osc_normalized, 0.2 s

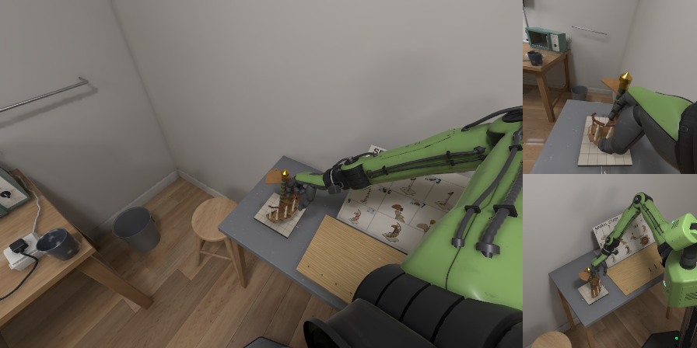R 433 -333 156, 0 37 -93, 99 15 6, 26, tips 15 19 124, 15 76 125, 6 43 74, -10 40 66. Base. Head -29 46. Camera 120 -39 709, 61 -33 -72, -48 -88 0

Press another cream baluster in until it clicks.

[-0.021, 0.022, -0.001, -0.041, -0.074, 0.100, 0.46, 0.000, 0.000, 0.000, 0.000, 0.000, 0.000, 0.000, 0.000, 0.000, 0.000, 0.000, 0.000, 0.000, 0.000, 0.000, 0.000, 0.000]
